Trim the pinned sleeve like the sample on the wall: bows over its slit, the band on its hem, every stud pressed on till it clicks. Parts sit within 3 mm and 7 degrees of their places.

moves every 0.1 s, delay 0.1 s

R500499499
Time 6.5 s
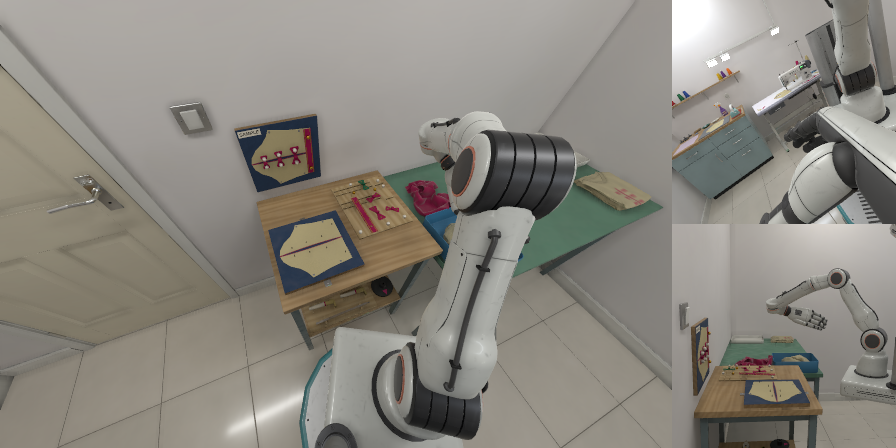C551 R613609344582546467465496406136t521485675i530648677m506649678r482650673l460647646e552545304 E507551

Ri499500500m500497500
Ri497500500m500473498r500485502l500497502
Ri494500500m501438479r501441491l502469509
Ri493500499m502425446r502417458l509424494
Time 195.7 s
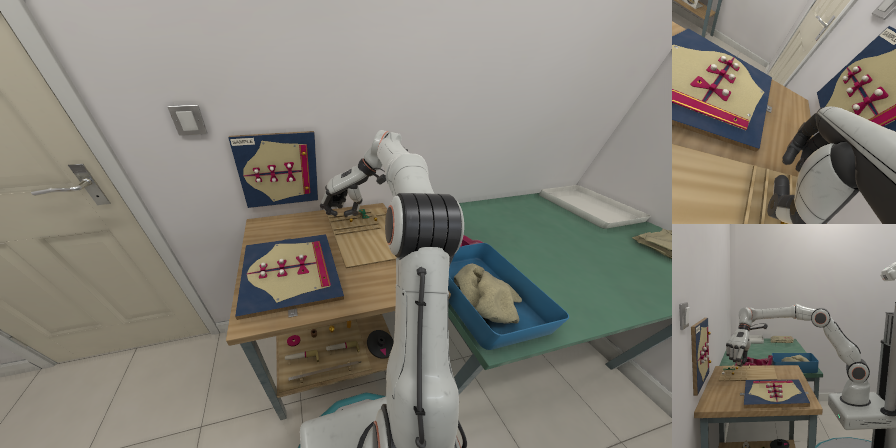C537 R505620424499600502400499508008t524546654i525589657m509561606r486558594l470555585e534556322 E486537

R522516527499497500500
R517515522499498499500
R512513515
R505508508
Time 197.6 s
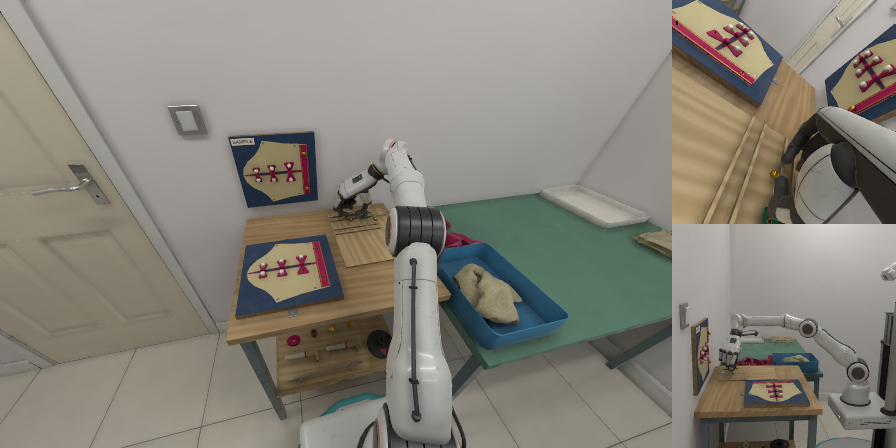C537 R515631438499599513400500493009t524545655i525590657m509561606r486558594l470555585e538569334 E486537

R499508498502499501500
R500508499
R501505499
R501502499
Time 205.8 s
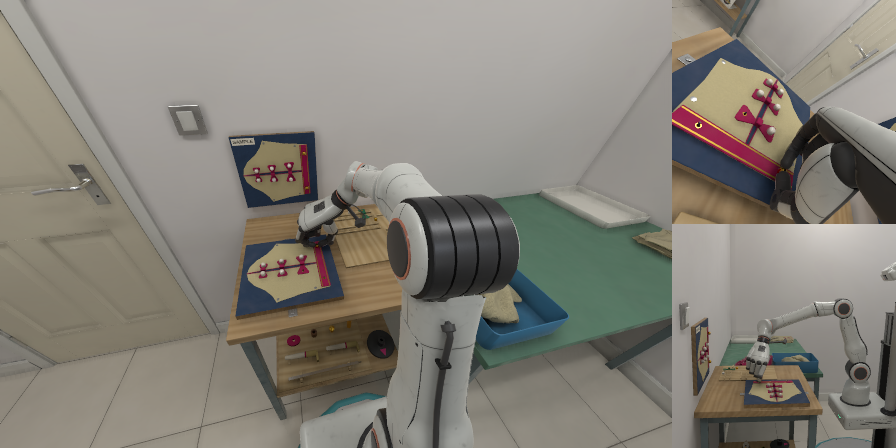C537 R483632394498599517400499492000t524552655i526581657m509564589r486562579l469559572e528540293 E486537

R501497499t500499500i500501500
R501495500t500498500i500502500
R501493500t501503499i501497498m499498516r500496514l501496513
R500494499t501506498i501494497m499498513r500496512l501496510
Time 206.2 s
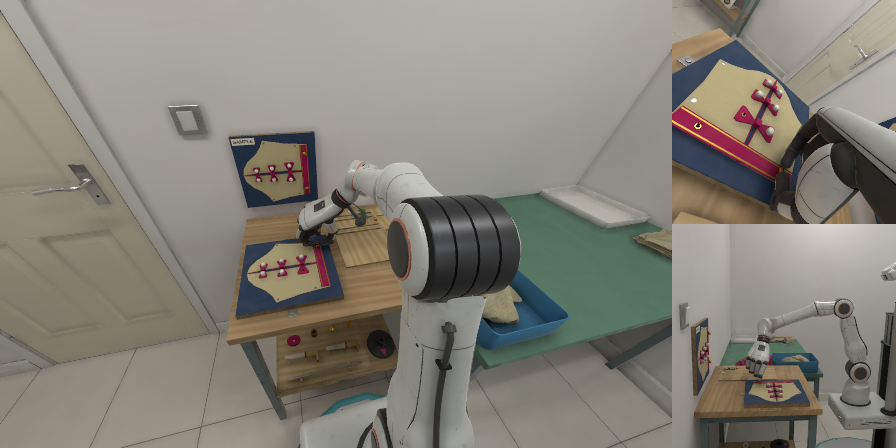C537 R483631394498599517400499492000t524551655i526582657m509563590r486561579l469559572e528539292 E486537

R500495499t500501500i500499500m500500512r500497511l501498510
Rt500503501i500497501m500501504
Ri500497501
R501501499t500504500i500495500
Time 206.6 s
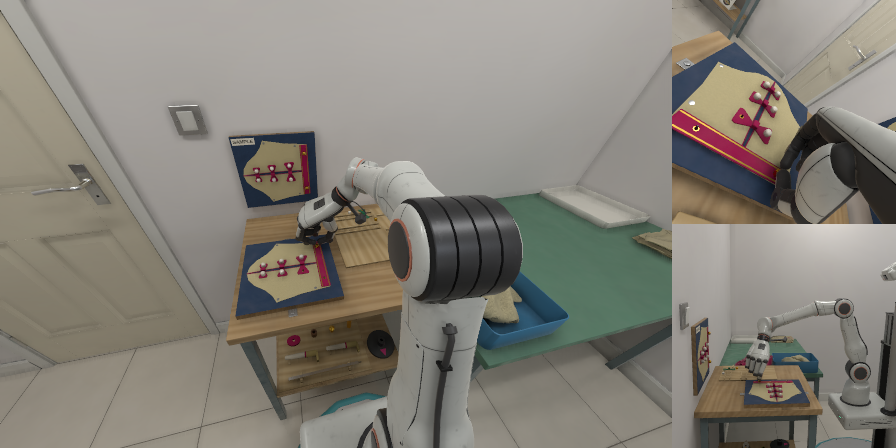C537 R483629394498599517400499492000t525556655i526578657m509562605r486557593l470555585e528539292 E486537

R501504499t500502499i500498499
R501505500t501509495i502491495m500500497r500501497l500500497
R501506500t501508496i502492496m500500495r500500496l501500496
R501507499t501504498i501495498r500500496l502501496
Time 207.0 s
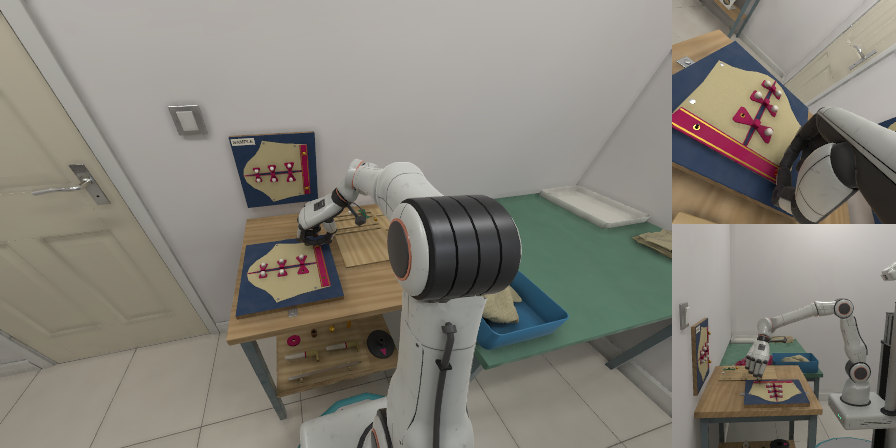C537 R483630394498598517400499492000t525559653i527574655m509562603r486557592l470556583e528539292 E486537

R501508499t501510495i501490495m500500495r500500496l501501496
R501511499t502517492i502484492m500500496r500500496l500500496
R501512500i503485492m500500496r500501496l500500497
R501514500m500500496r500501496l500501497
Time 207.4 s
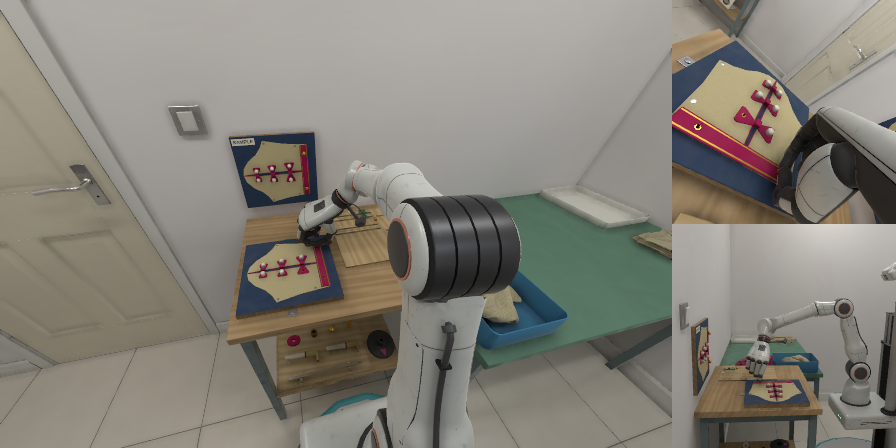C537 R482631394497598517400499492000t524559652i528574654m509562597r486557586l470556578e528540293 E486537

R501516500m500500496r499501496l500501497
R501518500t503516493m500500496r499501496l500501497
R501520500m500501496l500501497
R501522500r500502498l500501498
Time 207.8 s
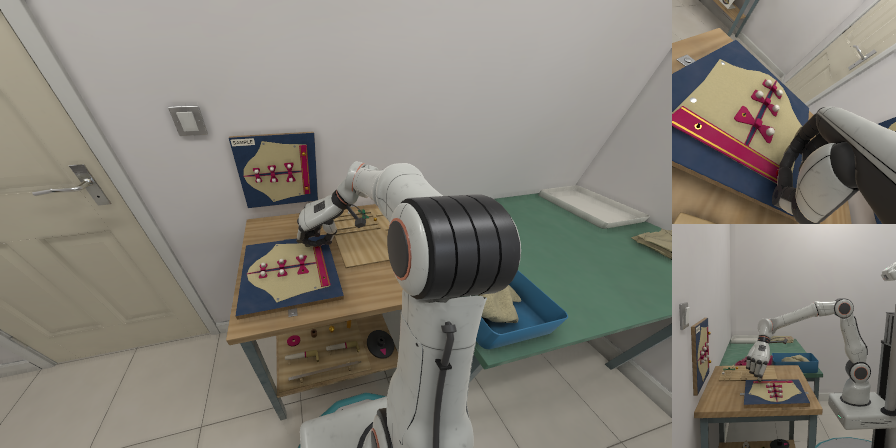C537 R482632395497598518400499492000t524559652i527574653m509562592r486558581l469558574e527540293 E486537

R501523500m500502498l500502499
R500500501500500500500t501497503i499502504m500499516r500498513l501497512
R500500500499500499500t500498504i499500505
Rt500501502
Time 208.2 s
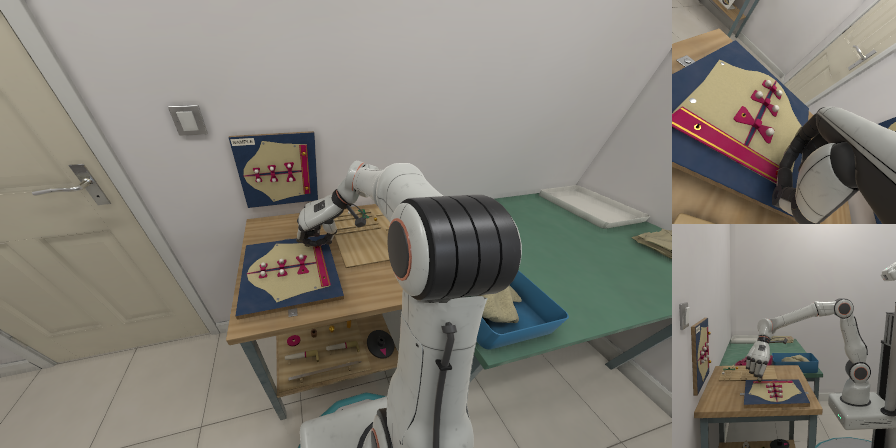C537 R482631394497598517400499492000t524557653i527574655m509561599r486557588l470556580e528539292 E486537

Rt501503499i500498499m499501502r500501502l500500501
Rt502511495i502491495m500500496r500501497l500501497
R501504500t503517491i503485491r500500496l501501496
R501500500500499500500m500500495r500500496l501501496
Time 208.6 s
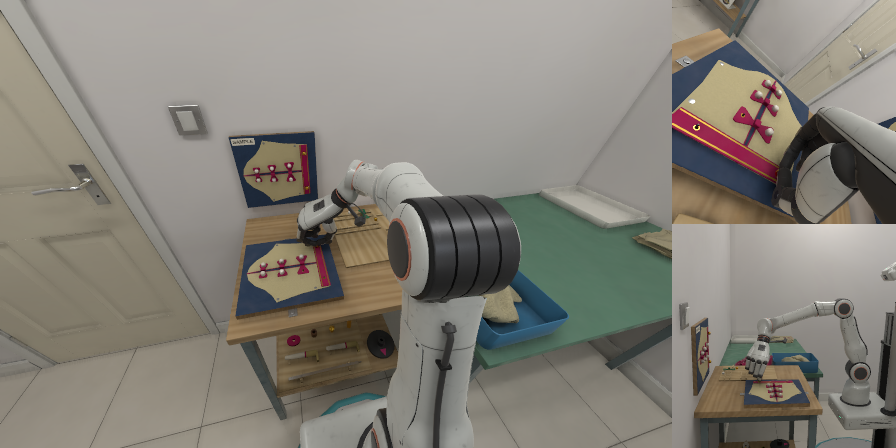C537 R482631394498599517400499492000t524558653i527573655m509562603r486558591l470556582e528539293 E486537

R501486500m500500495r500500496l501501496
R501475499m500500496r500500496l501501497
R501480499m500500496r500501496l500501497
R501493499t503516491m500500496r500501496l500501497
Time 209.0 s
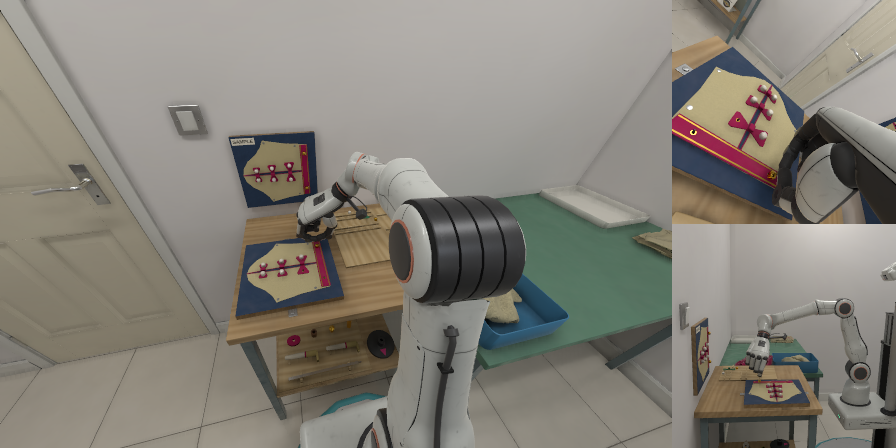C537 R483624394498598517400499491000t524558653i528573655m509562597r486557586l470557578e528539291 E486537

Rm500500496r500501496l500501497
Rm500500496r499501496l500501497
Rm500501496r499501497l500501497
Rt502511494i501490494m500501496r500501496l500501497
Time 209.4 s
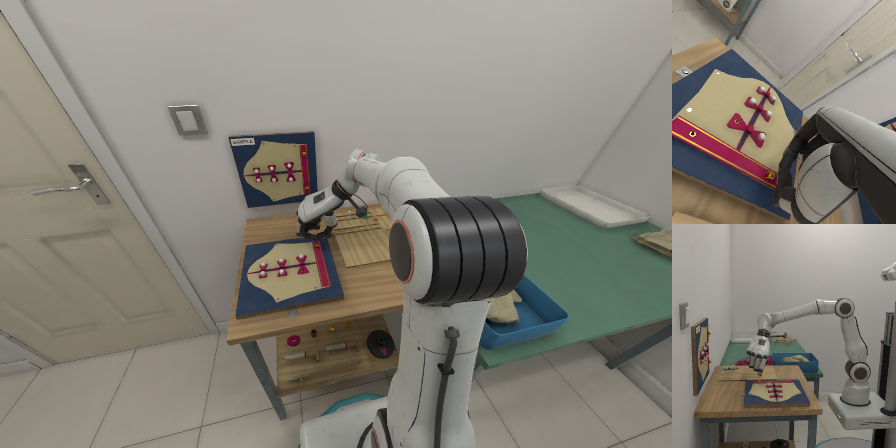C537 R483624394498599517400499491000t524558653i528573655m509562592r486559581l469559574e528539291 E486537

Rt502506496i501495497m500501496l500501497
Rt501501499i501499500m500501496r500501497l499501497
Rt500498500i500503501m500502498r499502499l499501499
Rm500500503r499502502l501499503
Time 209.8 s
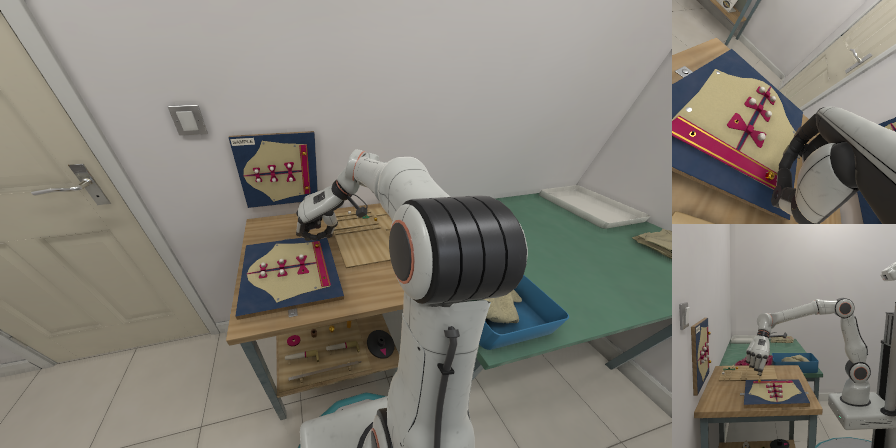C537 R483624394498599517400499491000t524557653i528574655m509564586r486560577l468560570e528539291 E486537

Rm500499506r500500505l502498505
Rt501503499i501497499m500498507r500499503l501499503
R502494501t501501499i500499499m500499506r500499502l500499502
R505486503t500495500i499506500m500499508r500499503l500499502
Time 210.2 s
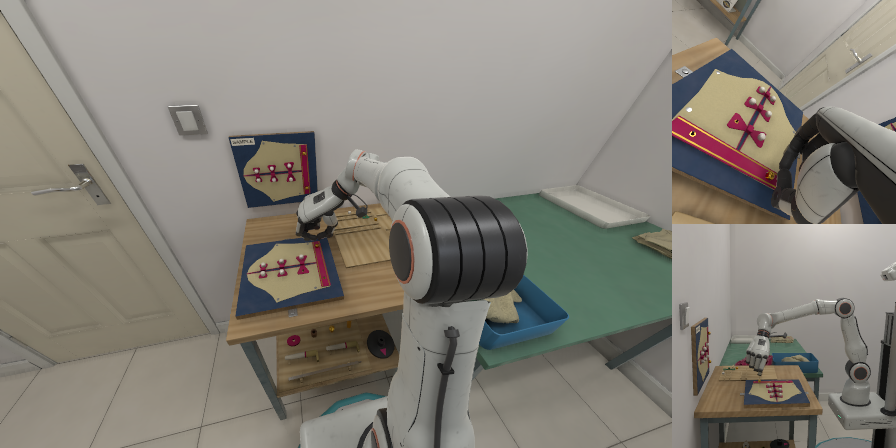C537 R483624394498599517400499491000t524557653i528575656m509563593r486560581l469559574e528539291 E486537

R514481509t500488501i498513501m499500509r500498509l501498505
R525480518500499500500t500488501i498513501m499501506r500499506l501498509
R536485527500498500500t500493501m500500503
R544493533500497499500m500500503r500500503l501499504
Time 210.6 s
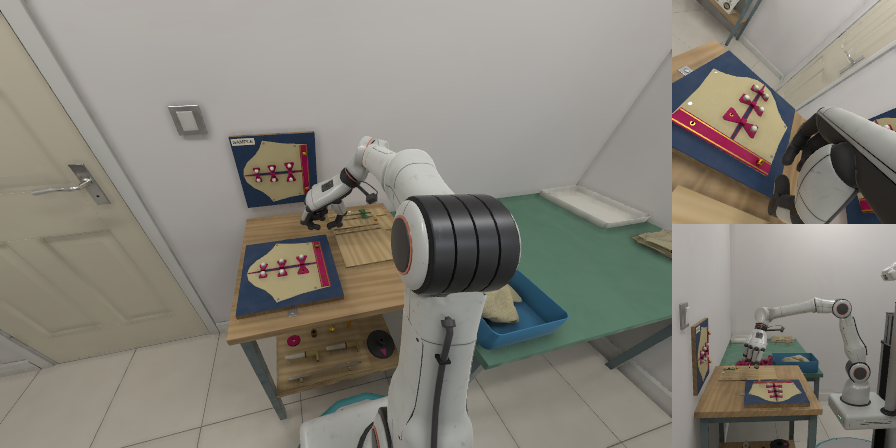C537 R491616400497598517401499490009t524545654i525588656m509563602r486558589l469556582e529540294 E486537

R548500535500497499500l501500502
R548504536500497500500m500500502r500500503l501500501
R548508536500497499500r500500502
R548512536500496499500r500499502
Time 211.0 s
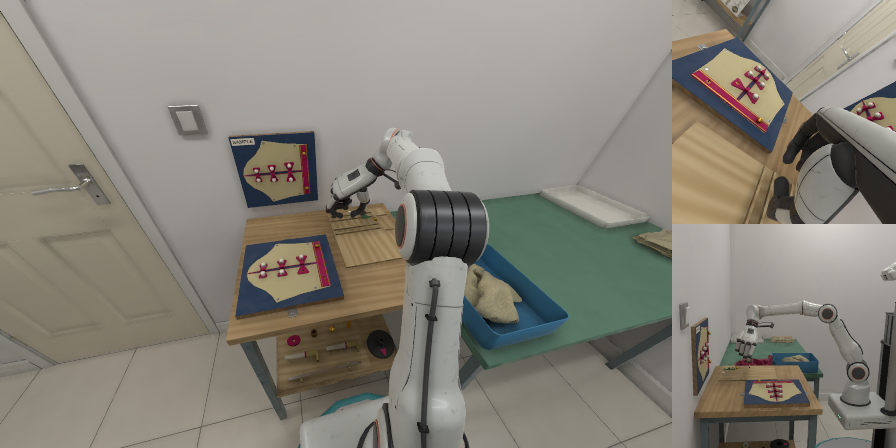C537 R511616416496598517401499485011t524544654i525590656m509562605r486558592l470556584e534548310 E486537

R546514534500497499500t500501500
R545516533500497499500
R539516529
R533517524501498499500
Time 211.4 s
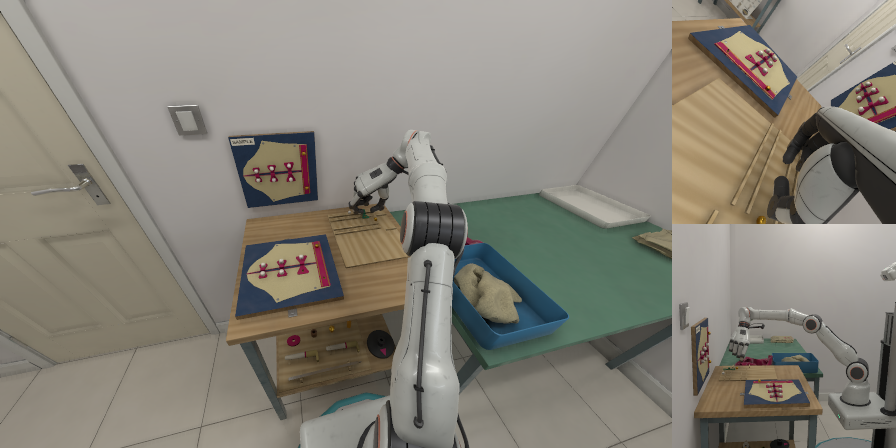C537 R531622431495599516402499480010t524545654i525590656m509562605r486557594l470556585e543564329 E486537

R526516519
R519514514
R511511509500500499500
R505506504
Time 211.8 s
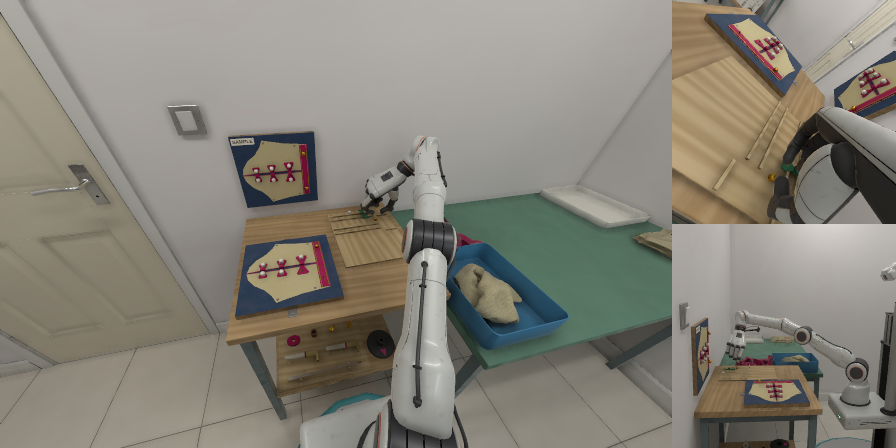C537 R541628439495598517402499478010t524545654i525590656m509562605r486557594l470556585e550582341 E486537

hold
hold
hold
hold
hold
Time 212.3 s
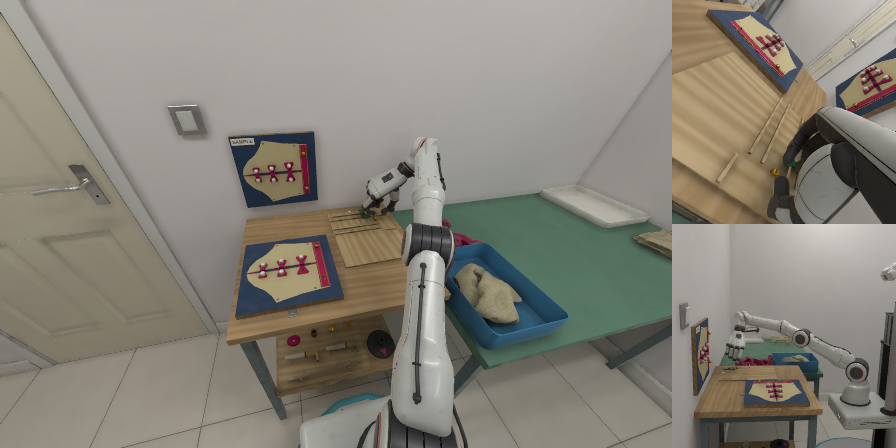C537 R542629440496599517402500478010t524545654i525590656m509562605r486557594l470556585e551587343 E486537

hold
R499498499
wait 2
R500500499
R498502498
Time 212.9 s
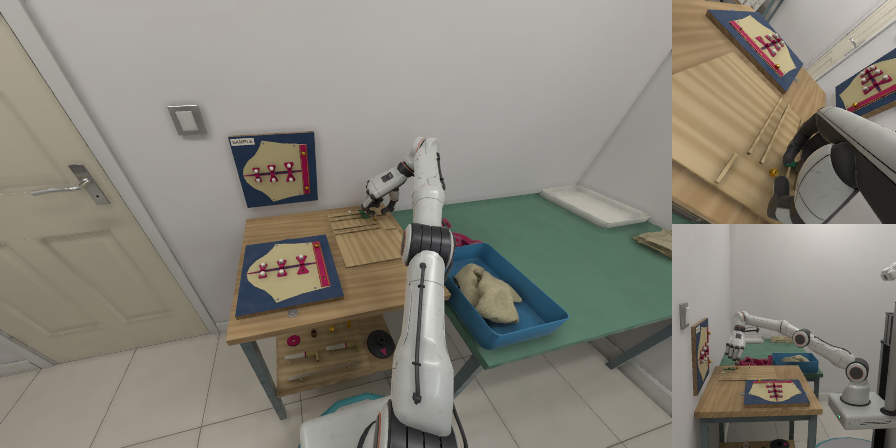C537 R541629440496599517402500478010t524545654i525590656m509562605r486557594l470556585e550587343 E486537

R496505497
R495506497500499500500
R497507498
R498508499
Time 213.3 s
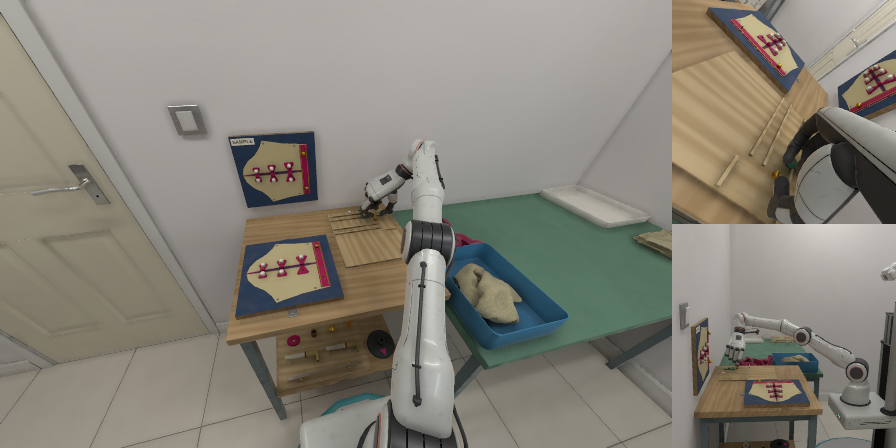C537 R540632439496599516403500477010t524545654i525590656m509562605r486557594l470556585e550584342 E486537

R499508499
R500507499
R500506499
hold
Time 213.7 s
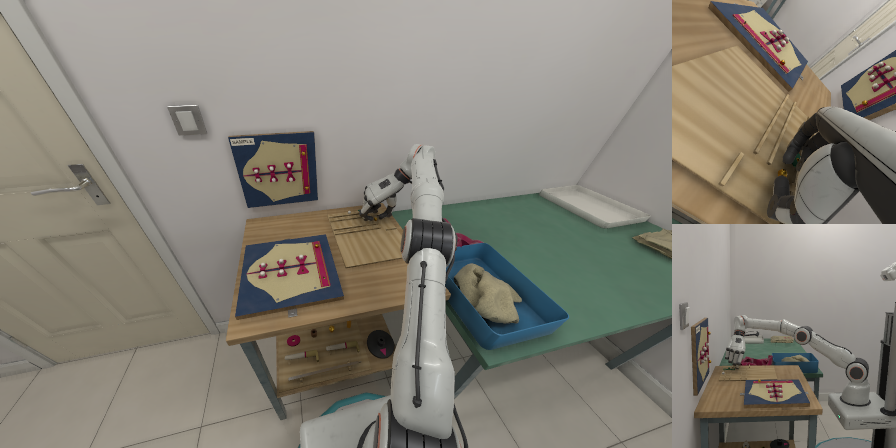C537 R540636439496599516403500477010t524545654i525590656m509562605r486557594l470556585e549582341 E486537

R499500500
hold
Rt500504500i500497500
hold
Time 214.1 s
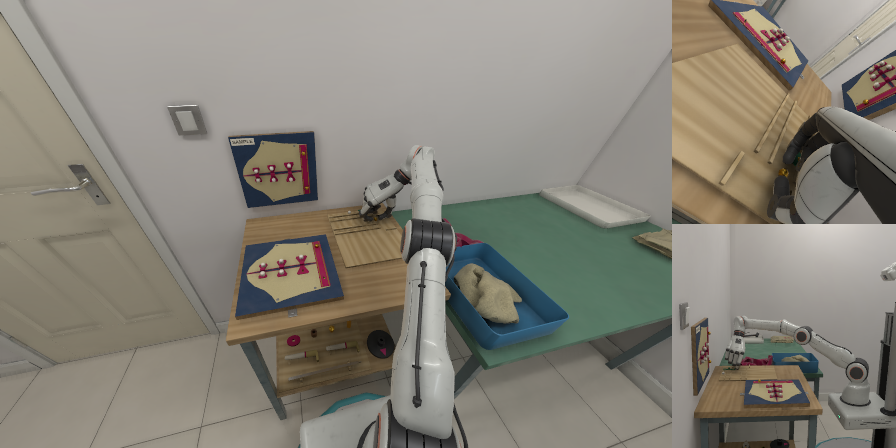C537 R540636439496599516403500477010t524545654i525590656m509562605r486557594l470556585e549582341 E486537

Ri500497500
Rt500502500i500497500
Rt500502500i500497500
Rt500503500i500497500
Rt500503500i500497500
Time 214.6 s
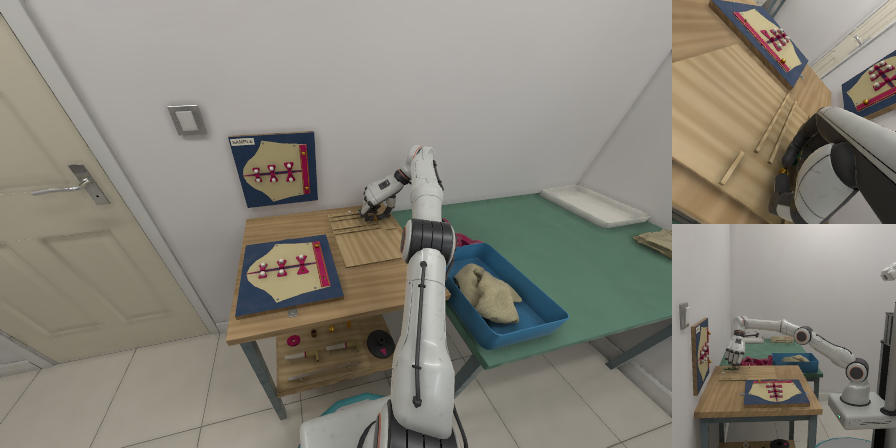C537 R540636439496599516403500477003t524549655i525586657m509562605r486557594l470556585e549582341 E486537

Rt500503500i500497500
Rt500503500i500496500
Rt500503500i501496500
Rt500499500i500500499
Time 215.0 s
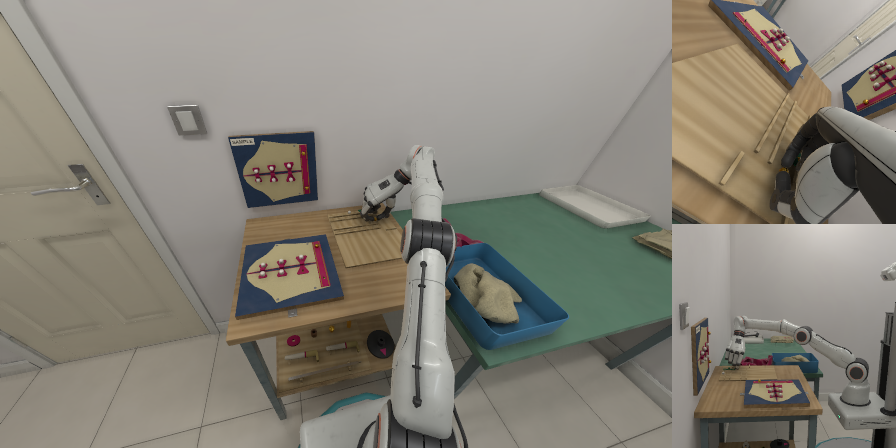C537 R540636439496599516403500477000t524553655i525583657m509562605r486557594l470556585e549582341 E486537

Rt501502498i501497498m500500499r500500499l500500499
Rm500500497r500501497l500500497
Rm500500495r500500496l501500496
Rt500503499i500497499m500500495r500500496l501501496
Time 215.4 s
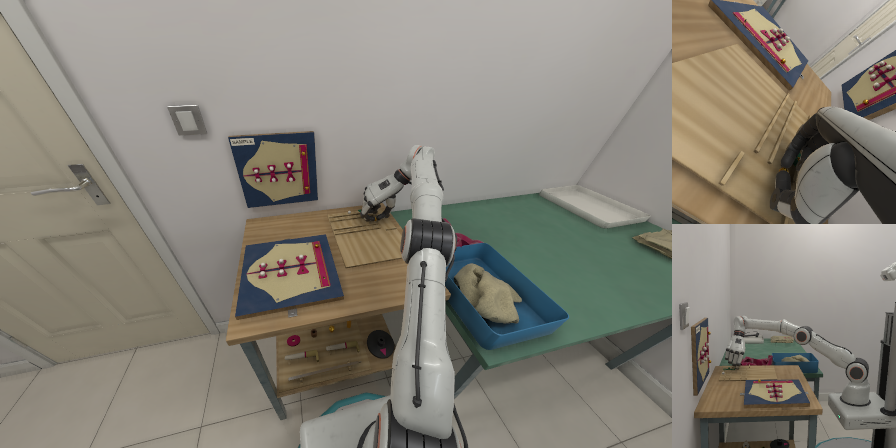C537 R540636439496599516403500477000t525553654i526582656m509562604r486557592l470556583e549582341 E486537

Rt500504498i500496498m500500495r500500496l501501496
Rt500505498i500495498m500500496r500500496l500501497
R500494499t501506498m500500496r500501496l500501497
R500484498t501506497i501494497m500500496r500501496l500501497
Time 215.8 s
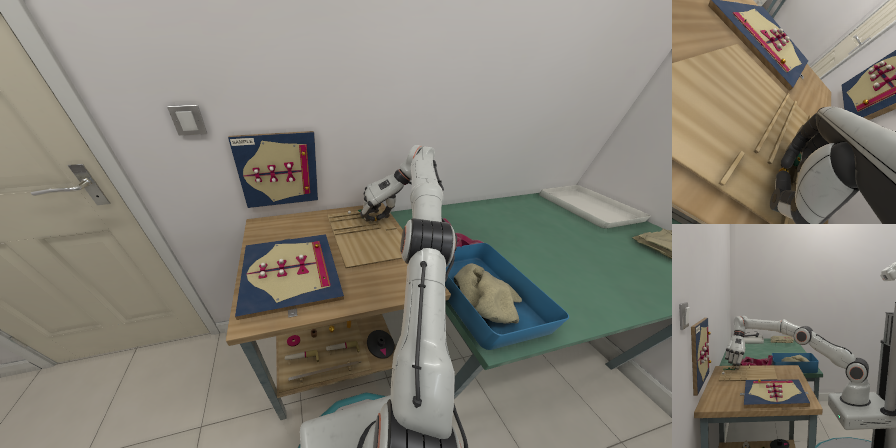C537 R540636439496599516403500477000t524553654i526582656m509562597r486557587l470557578e549582341 E486537

R496478492t501507497i501493497m500500496r500501496l500501497
R489478482m500500496r499501497l500501497
R484479474t501508496i501492497m500501497r499501497
R480480469t502509496i502492496m500501497r499502498l500501498
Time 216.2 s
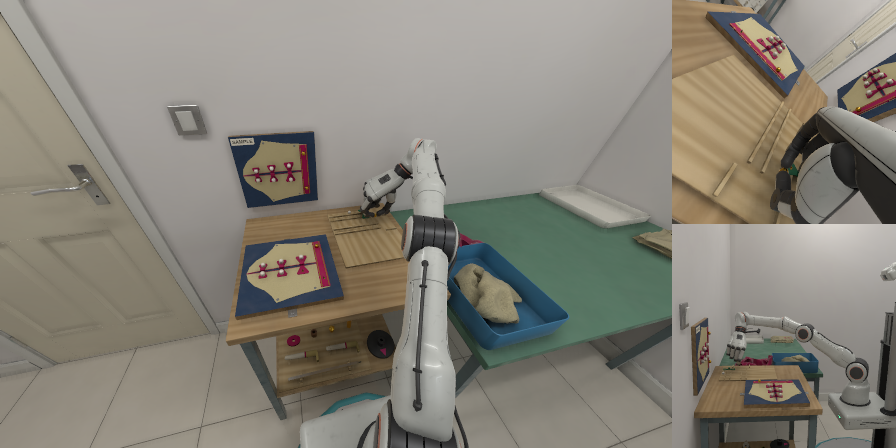C537 R538629436496599517403500477000t524553655i526581657m509562592r486558582l469558574e548576338 E486537

R477482464t502510495i502491495m500501498
R475484460t502511495i502490495r500502499
R472487454
R469490449t502512494i502489494
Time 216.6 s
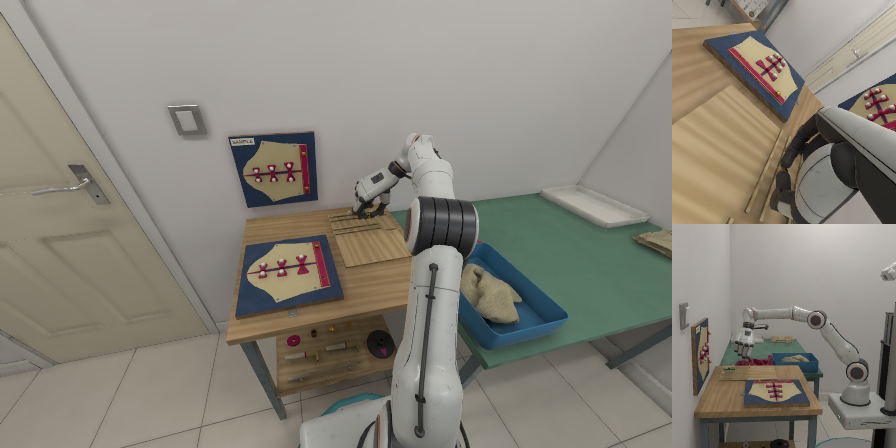C537 R528621421496598517403500477000t524553655i526581657m509563589r486560580l469559572e542556321 E486537

R467492445
R466495445
R465499444
R464501443
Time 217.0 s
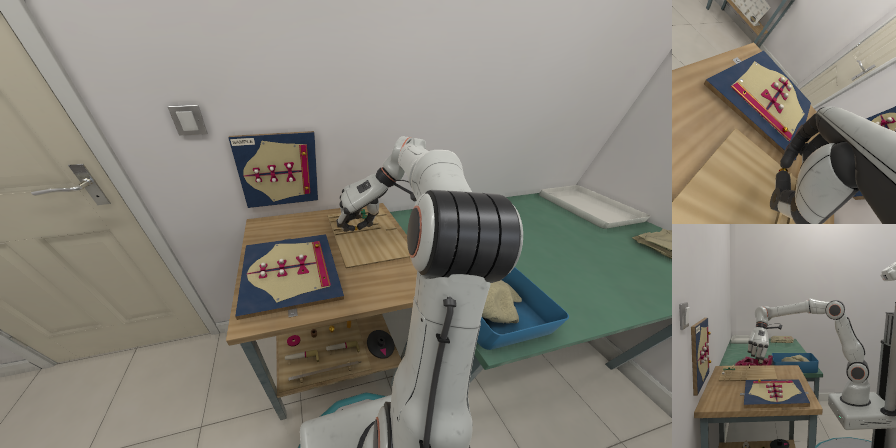C537 R514618398497598518403501478000t524553655i526581657m509564589r486561580l469559572e535541297 E486537

R465504443
R466508444
R470512451
R474515458
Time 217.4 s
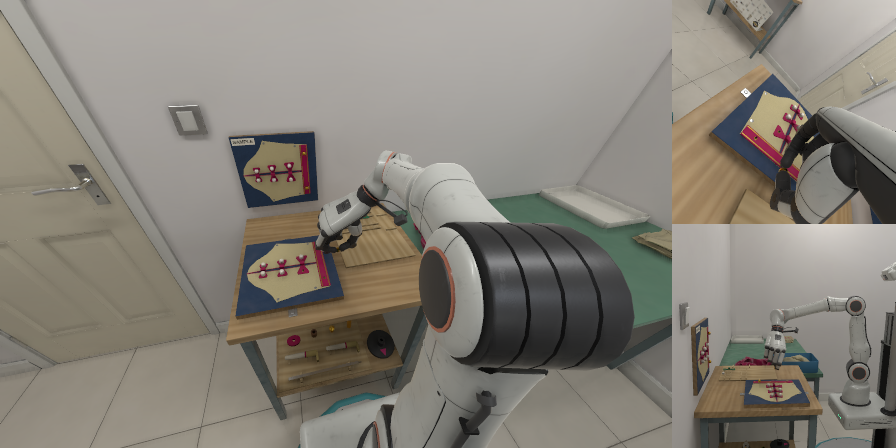C537 R499621373497598518403501478000t524553655i526581657m509564589r486561580l469559572e531536273 E486537

R482516471
R491515485499501501500
R497510495
R500504499
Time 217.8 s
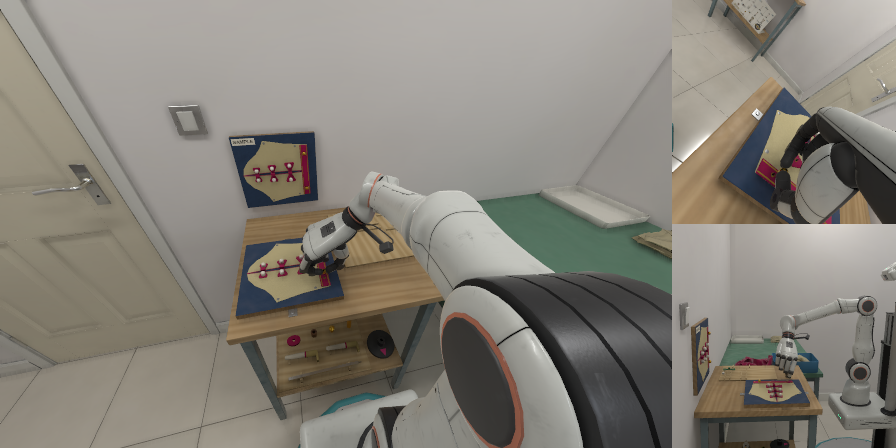C537 R490628360497598517402501478000t524553655i526581657m509564589r486561580l469559572e531535262 E486537

hold
hold
hold
hold
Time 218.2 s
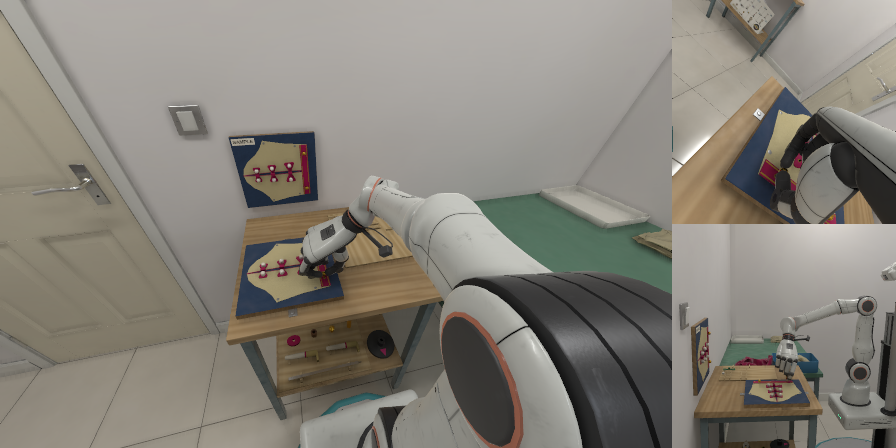C537 R490629360496599517402500479000t524553655i526581657m509564589r486561580l469559572e531535263 E486537

hold
hold
R501500500
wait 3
R500500500
R500502501
R501503500
R501502500
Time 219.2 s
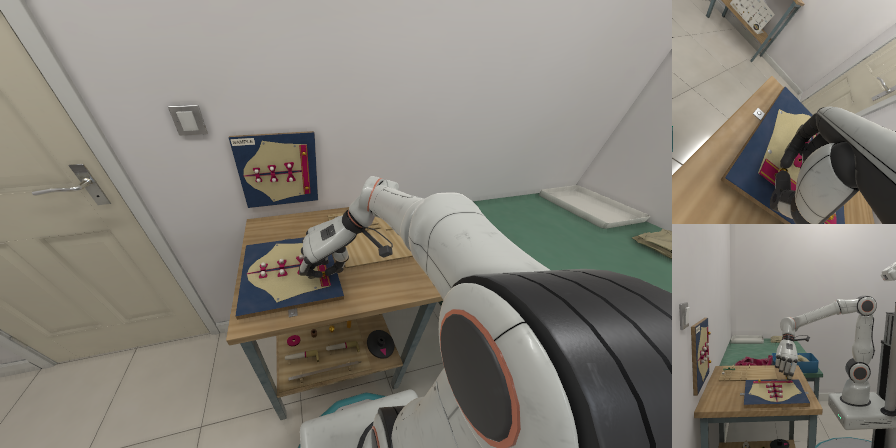C537 R490629360496599517402500479000t524553655i526581657m509564589r486561580l469559572e531535263 E486537

R500501500
R500502499
R501502499
R501501500
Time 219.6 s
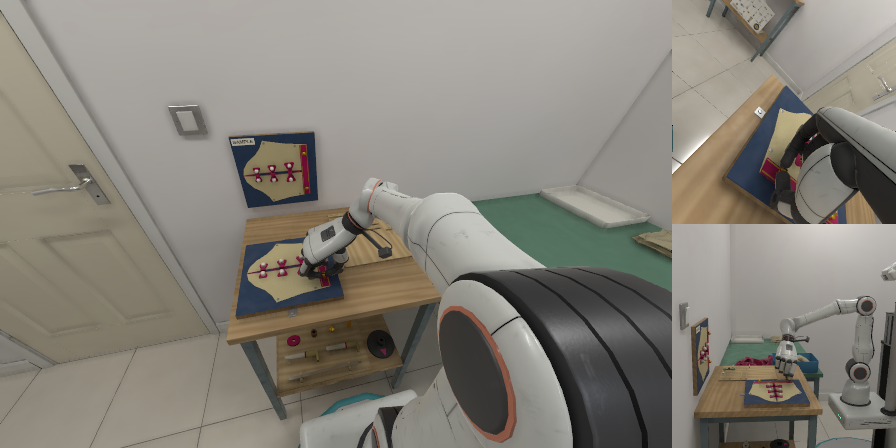C537 R490631360496599517402500479000t524553655i526581657m509564589r486561580l469559572e531535264 E486537

R500501500t503512494i501490495
R500502500
R500502499
R501502499
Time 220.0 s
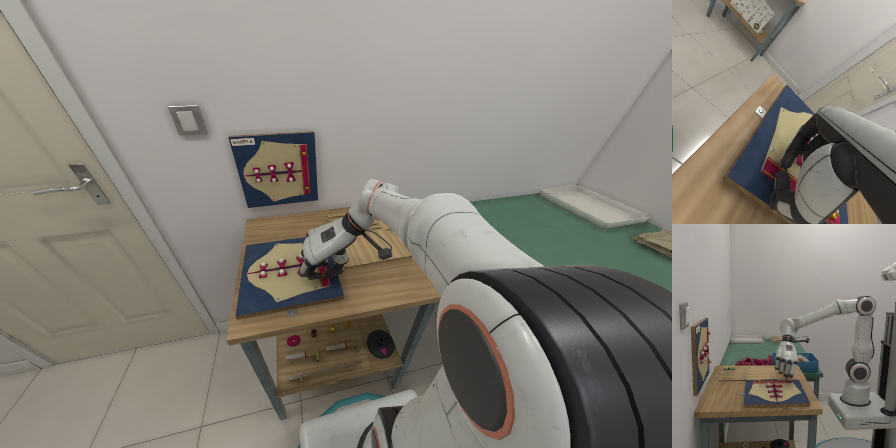C537 R490631360496599517402500479000t525553655i526581657m509564589r486561580l469559572e531535264 E486537

R501503500
R500504500
R500500500
hold
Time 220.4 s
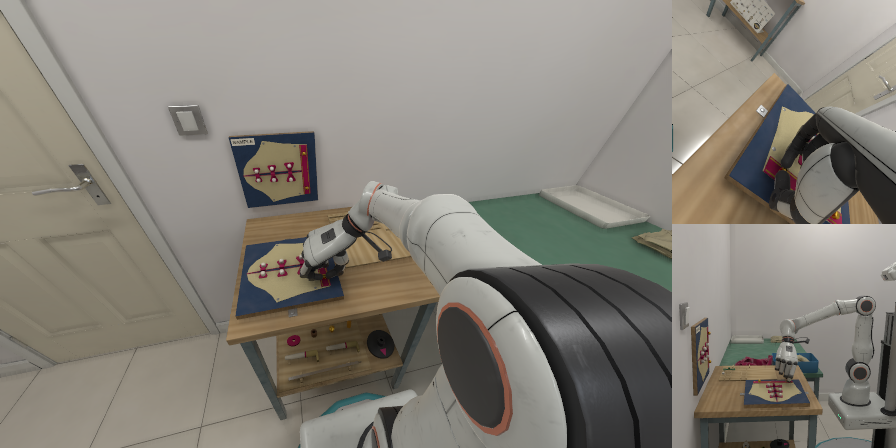C537 R490632360496599517402500479000t525553655i526581657m509564589r486561580l469559572e531535264 E486537

hold
hold
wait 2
Rt502511495i502491496
R501499500t501505497i501496498
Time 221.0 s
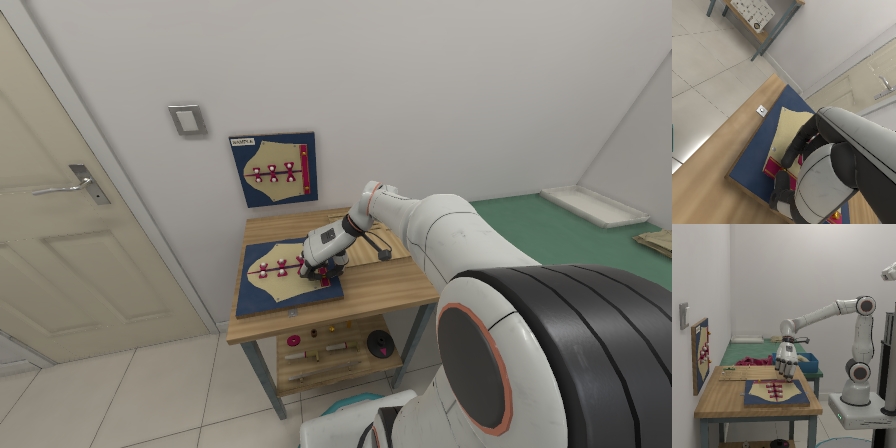C537 R490632360496599517402500479000t525553655i526581657m509564589r486561580l469559572e531535264 E486537

Rt500499500i500501500
R500497500
R500495499t500498500i499502500
R501494499t500497500m500500502r500499501l500499501
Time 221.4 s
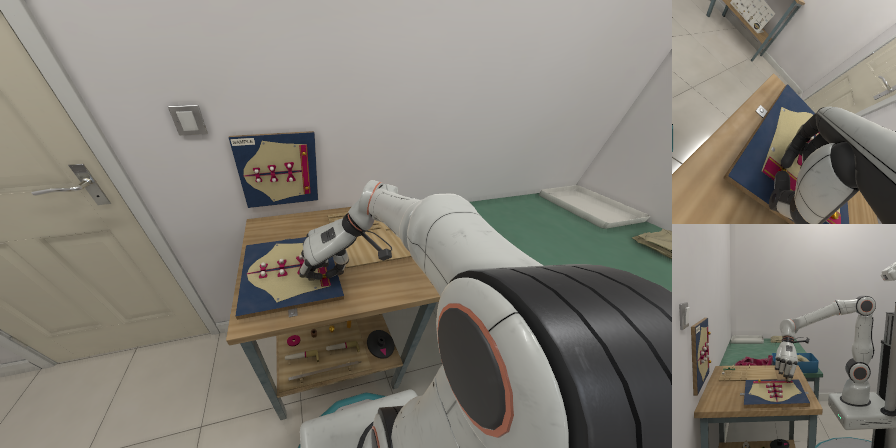C537 R490631360496599517402500479000t525552655i526582657m509564589r486561580l469559572e531535264 E486537

R501494500t499505500i501495500m500498516r500496514l501496512
R500495502t499505500i501495500
R500496502t499505500i500495500
Rt500504500i500495500
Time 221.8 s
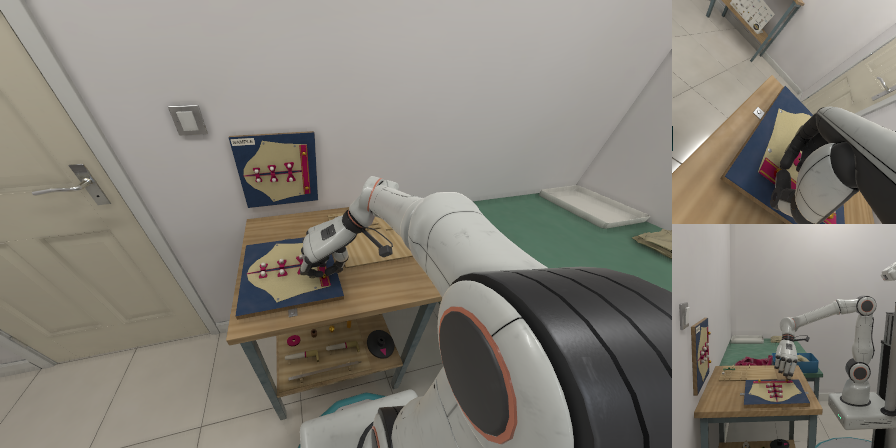C537 R490629360496599517402500479000t524555655i526579657m509561604r486557593l469555583e531535263 E486537

hold
R500502500t500501499i500498499
R500505500t501507496i502492495m500501498r500501497l501501498
R501505499t501504498i501495498m500500495r500500496l502501496
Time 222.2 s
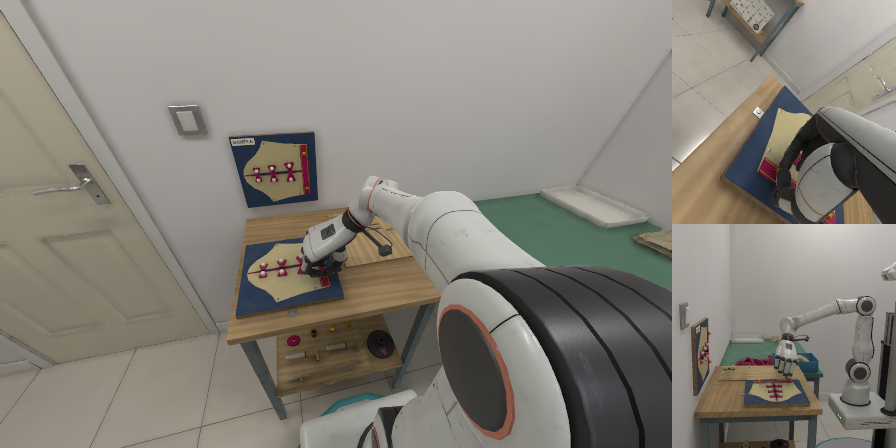C537 R490630361496599517402500479000t524558655i526576657m509561605r486557593l469555584e531535264 E486537

R501505499t500502500i500498500r500500496l501501496
R501507500t500504499i500496499m500500495r500500496l500500496
R501509500t502511495i502490495m500500496r500501496l500501497
R501511500t503517491i503484491m500500496r500501496l500501497
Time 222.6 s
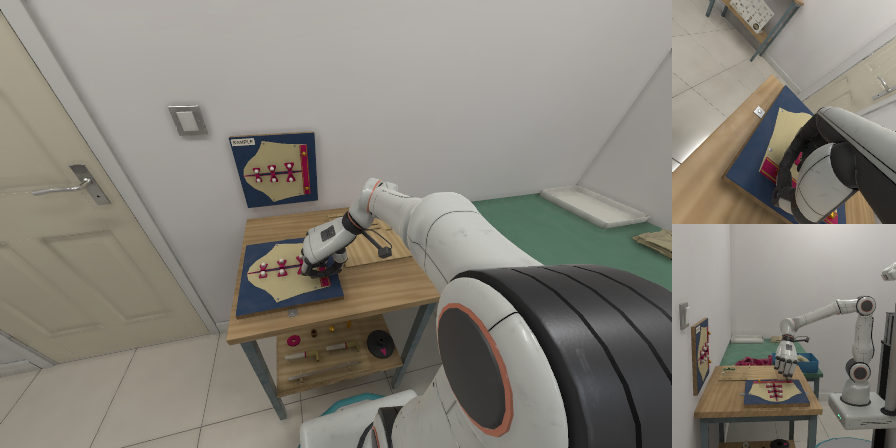C537 R490631360496599517402500479000t524558654i527574655m510562598r486557588l470556579e531535264 E486537

R501512501t503517491m500500496r500501496l501501497
R501514500m500500496r500501496l500501497
R501516500m500500496r500501496l500501497
R501518500m500501497l500501497
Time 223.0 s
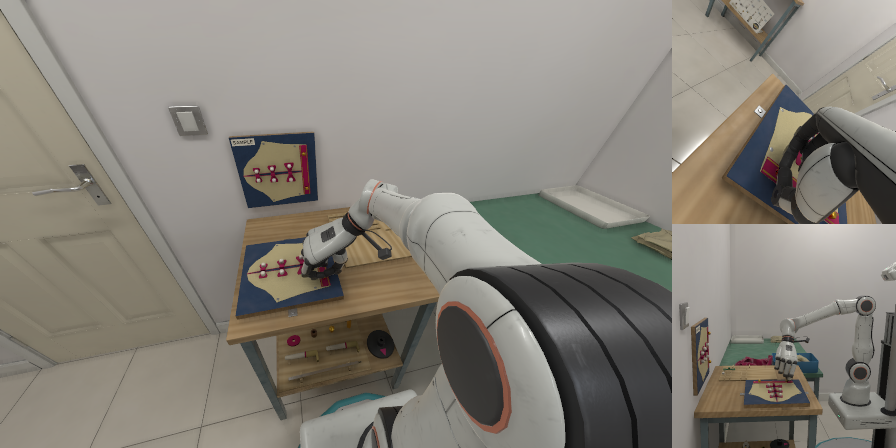C537 R490631361496598517402500479000t524559652i528574653m510562593r486558583l470558575e530535265 E486537

R501519500m500501497r499502498l500501498
R501520500t503517494m500502498
R500500501500500500500r499502499
hold
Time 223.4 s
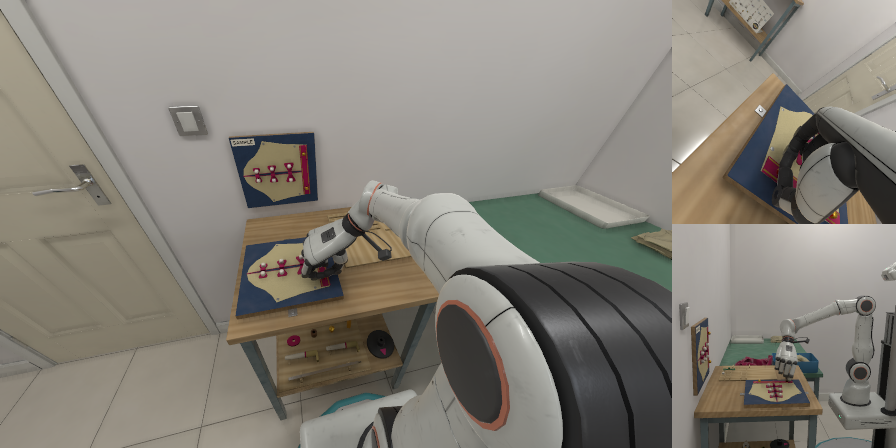C537 R490632361496598517402499479000t524559651i528573653m510564589r486560580l469559573e530535265 E486537

R500503501500500500500r500501499
hold
hold
hold
R501488499500499499500i502485492
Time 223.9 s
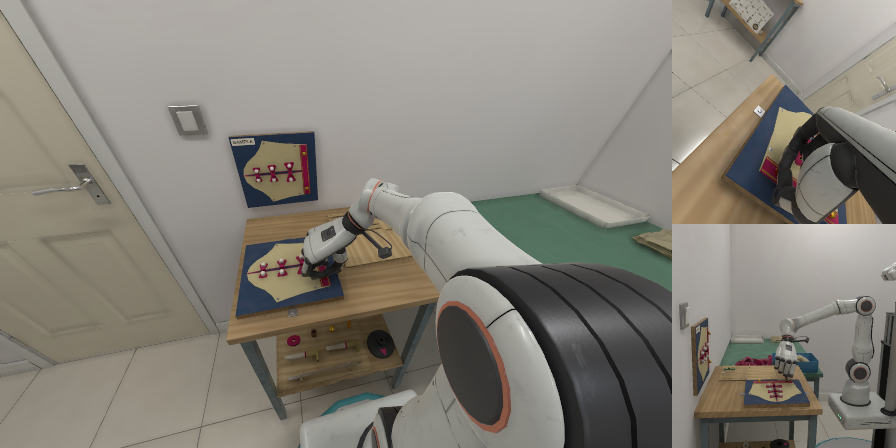C537 R490631361496599517402499479000t524559653i528573654m510564589r486561580l469559572e531535265 E486537

R501475499t503514493i502487493m500501498r500501498l500501499
R500478500t502509494i501491495m500501496r500501497l500501497
Rt501504497i501496498r500501497l500501497
Rt501500499i501501500m500501496r500501497l499501498
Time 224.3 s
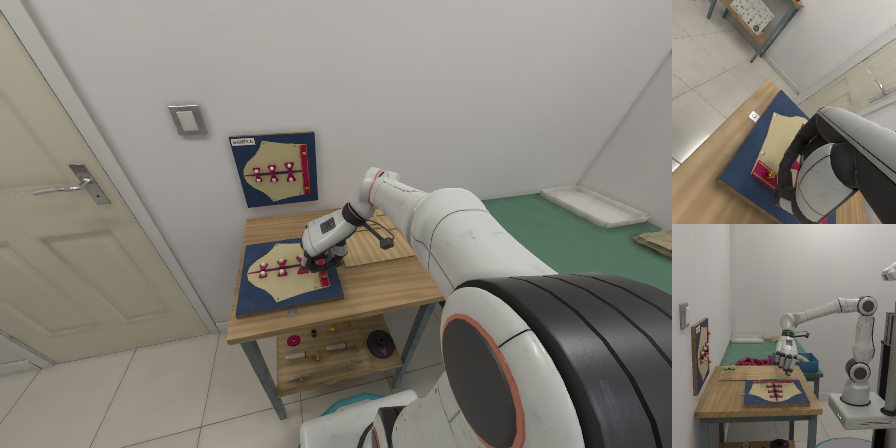C537 R490624360497599517402500478000t524559654i527573655m510565587r486562578l468560571e531535262 E486537

Rt501499500i501503501m500500502r500500501l500499502
R501498500t500499500m500499505r500499502l501498502
R502491503t500496500i500504500m500498508r500498505l502497503
R503483509t500491501i499509501m499500510r500497510l502497506
